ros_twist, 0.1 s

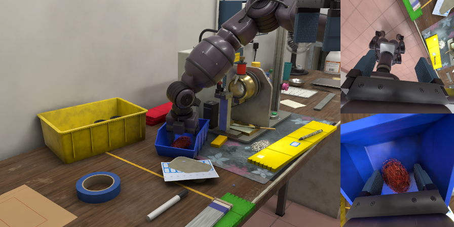R 661 -516 24, -9 -22 -97, -92 40 -1, 73. L 481 -71 403, 0 0 -100, 0 -100 0, 94. Camera 761 462 468, -5 -94 -34, -100 6 0

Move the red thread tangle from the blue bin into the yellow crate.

right_twist: {linear: {x: -0.006, y: -0.006, z: -0.002}, angular: {x: 0.00, y: 0.00, z: 0.00}}
right_gripper: {position: 0.033}
left_twist: {linear: {x: 0.000, y: 0.000, z: 0.000}, angular: {x: 0.00, y: 0.00, z: 0.00}}
left_gripper: {position: 0.094}
